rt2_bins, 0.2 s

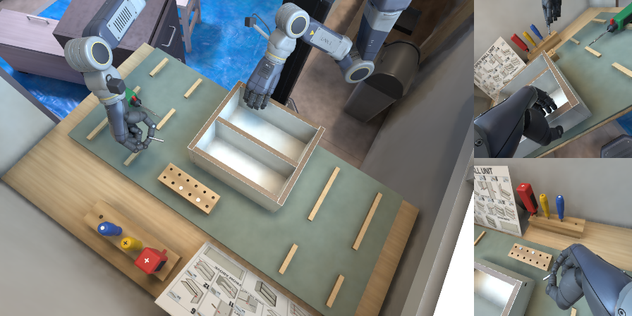R 625 -125 182, -34 59 -74, 91 0 -41, 0, tips 18 37 105, 19 55 107, 6 45 63, -10 43 56, -22 42 51. L 332 28 129, -4 1 -100, -100 5 4, 34, tips 15 -22 124, 21 -71 125, 4 -71 125, -12 -71 122, -28 -74 109. Base. Camera 798 170 840, -34 -12 -93, -49 87 7

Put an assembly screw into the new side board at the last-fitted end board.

0 124 128 125 139 139 115 254 128 128 128 128 128 128 128 128 128 128 128 128 128 128 128 128 127 113 128 128 128 165 128 128 128 128 128 128 128 128 128 128 128 128 128 128 128 128 128 128
